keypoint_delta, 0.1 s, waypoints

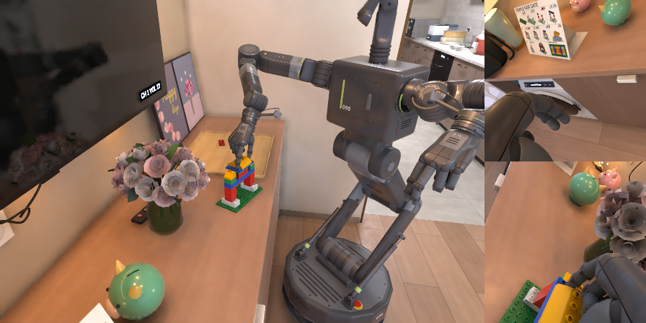R 5 526 994, -1 100 0, -52 0 -85, 35, tips 17 17 122, 15 88 126, 6 45 63, -10 43 56, -22 42 51. L 392 365 546, 0 100 0, 84 0 54, 77, tips 15 0 124, 24 -93 126, 6 -93 125, -10 -40 66, -21 -39 60. Base. Camera 692, 0 47 88, 100 0 0

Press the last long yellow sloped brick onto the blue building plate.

R499508501493500488509500514t499523492i504464494m500500500r500500500l500500500 L499500501506500500497500497t499501500i500499500m500500500r500500499l500500500 B500500500
